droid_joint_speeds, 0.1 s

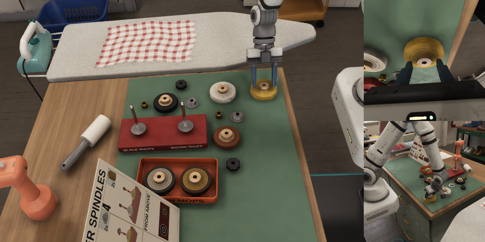R joints 37 34 129 35 43 21, 379 -133 47, 0 50 -87, -100 -1 0, 52. Torso joints 600. Base. Camera 542 739 903, 10 -64 -76, -99 -3 -10

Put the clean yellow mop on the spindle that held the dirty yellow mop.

[0.00, 0.00, 0.00, 0.00, 0.00, 0.00, 0.89, 0.000, 0.000, 0.000, 0.00]
